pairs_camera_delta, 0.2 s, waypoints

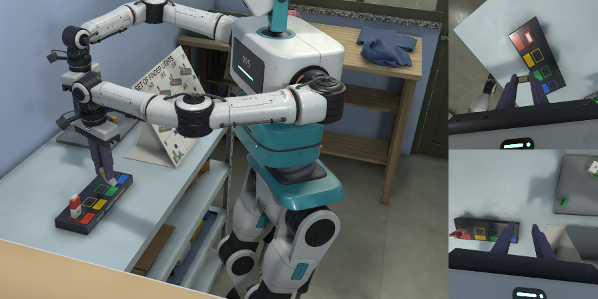R -417 -88 1671, 0 88 48, 36 -45 82, 44. L -325 62 1493, 3 82 57, -76 -35 54, 29. Base. Camera 962, 4 -86 -50

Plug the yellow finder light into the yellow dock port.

R: position x=-22 y=-19 z=+43 rotation rx=+2.0 ry=-11.7 rz=-2.7 | L: position x=-13 y=+5 z=+8 rotation rx=-4.2 ry=+10.2 rz=+11.0 grip=-11 | base forward=+0 left=+0 turn_left=+0.0
